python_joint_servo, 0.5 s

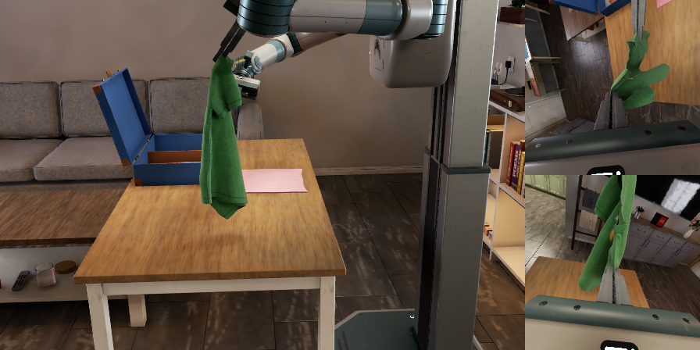R joints 61 53 -82 119 86 -20 -35, 561 -49 336, 28 87 -41, 95 -20 22, 3. L joints 94 35 -75 135 67 -100 3, 562 103 513, 59 -9 -80, -80 0 -60, 3. Torso joints 848. Base. Camera 472 1636 701, -1 -95 -32, -100 2 -2
right.servo_j([1.058, 0.929, -1.431, 2.072, 1.502, -0.349, -0.611])
right.gripper.move(0.003)
left.servo_j([1.635, 0.604, -1.304, 2.349, 1.165, -1.745, 0.055])
left.gripper.move(0.003)
torso.move(0.848)
base.move(0.000, 0.000, 0.000)

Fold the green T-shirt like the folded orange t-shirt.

right.servo_j([1.255, 0.910, -1.395, 2.223, 1.033, -0.796, -0.124])
right.gripper.move(0.000)
left.servo_j([1.593, 0.697, -1.335, 2.352, 1.069, -1.671, -0.025])
left.gripper.move(0.000)
torso.move(0.846)
